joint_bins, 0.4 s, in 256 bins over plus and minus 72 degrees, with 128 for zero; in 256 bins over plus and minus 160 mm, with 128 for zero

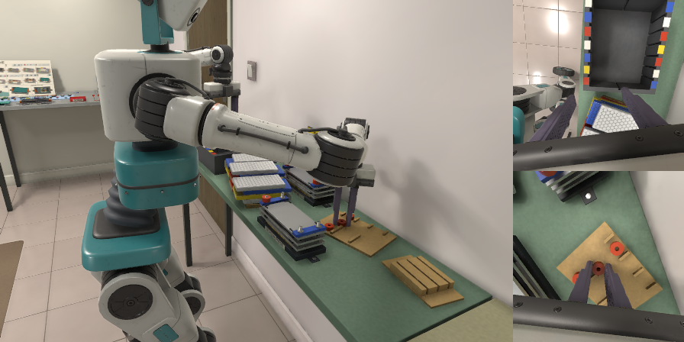R joints 76 31 -85 83 -102 87 -9, 516 -161 23, -1 0 -100, 88 -48 0, 24. L joints 92 85 -77 134 101 -101 -19, 301 335 176, 0 0 -100, 94 35 0, 91. Torso joints 345. Base. Camera 2 -863 500, 32 87 -37, 94 -33 2

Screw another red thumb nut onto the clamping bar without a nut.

138 129 134 132 136 140 129 36 128 128 128 128 128 128 128 181 128 128 128 128
